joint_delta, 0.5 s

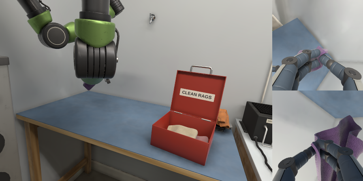R joints -42 -4 87 82 46 160, 562 78 246, 80 51 -31, -60 70 -40, 0, tips 0 -7 146, 12 5 147, -12 4 148. L joints -26 26 100 -74 -105 -157, 553 181 441, -12 60 -79, 71 61 36, 0, tips 0 12 145, 12 -3 146, -12 -1 146. Torso joints 796. Base. Camera -257 -481 397, 89 38 -25, 41 -91 7

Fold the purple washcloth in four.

R610430595376285508500t500527484i500478488m500476487 L494435645589539518500t500476487i500518490m500519490 B500500500
